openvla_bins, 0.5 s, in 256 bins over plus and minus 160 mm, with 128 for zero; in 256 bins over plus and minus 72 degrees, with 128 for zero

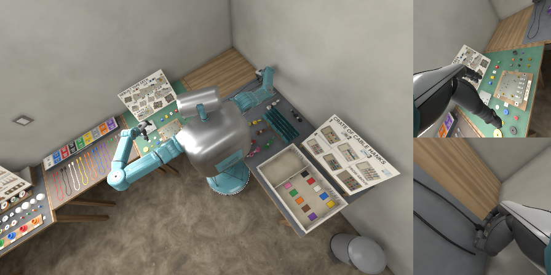R 464 -517 1698, 23 34 91, -44 -80 41, 4, tips 18 33 106, 18 59 108, 6 44 63. L -407 -40 1348, 17 37 91, -4 93 -37, 96, tips 15 12 123, 21 -106 124, 4 -106 125. Base. Camera 1450, -17 -37 -91

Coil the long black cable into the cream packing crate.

115 119 103 136 128 123 0 128 128 128 128 128 128 128 128 128 128 128 128 128 128 128 255 128 128 128 128 128 128 128 128 128 128 128 128
